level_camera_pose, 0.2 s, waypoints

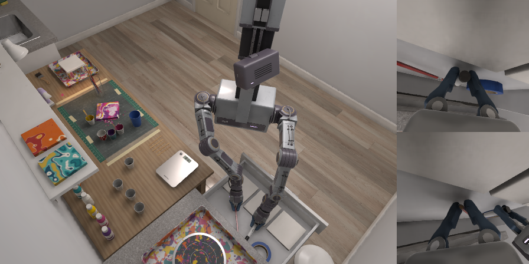R 209 1530 626, 0 81 -59, 100 0 1, 5. L 305 1530 527, -35 82 -45, 79 0 -61, 14. Base. Camera 1529, 0 80 61, 100 0 0
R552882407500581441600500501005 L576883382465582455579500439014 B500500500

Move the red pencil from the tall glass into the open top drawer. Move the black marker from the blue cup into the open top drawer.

R552883407500581441600500499000 L576883382465582454579500439000
